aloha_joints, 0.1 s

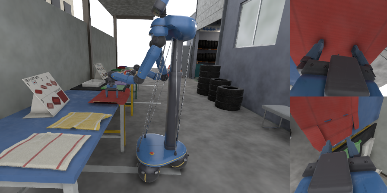R joints -3 -25 139 -3 -75 -86, 400 -211 921, 62 -2 -78, 78 -3 62, 50. L joints -30 22 77 0 -99 -63, 504 -28 815, 0 0 -100, -100 4 0, 94. Torso joints 681. Base. Camera 195 1505 1232, -2 -97 -26, -100 1 3
[-0.518, 0.387, 1.341, 0.005, -1.730, -1.096, 1.00, -0.048, -0.441, 2.424, -0.050, -1.317, -1.492, 0.53, 0.681, 0.000, 0.000, 0.000]

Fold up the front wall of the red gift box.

[-0.514, 0.389, 1.304, 0.009, -1.701, -1.099, 1.00, -0.105, -0.509, 2.456, -0.097, -1.266, -1.427, 0.53, 0.680, 0.000, 0.000, 0.000]
